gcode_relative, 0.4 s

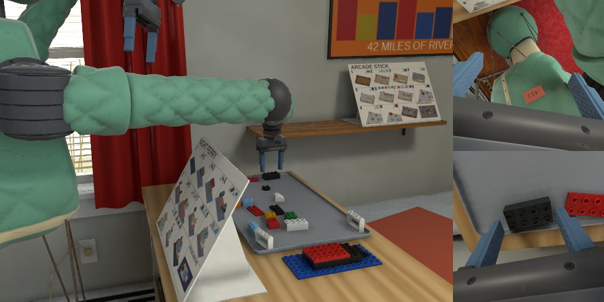R 968 120 849, -1 0 -100, -97 23 1, 67. L 365 -88 1310, -21 -15 -97, -72 -65 26, 110. Base. Camera -41 -1020 1336, 55 79 -27, 82 -58 -2

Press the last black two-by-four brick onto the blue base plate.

T1 G91 G1 X4.2 Y-5.3 Z1.7 A0.0 B-0.1 C-0.9 S67.4
T2 G91 G1 X-1.7 Y-3.3 Z-0.2
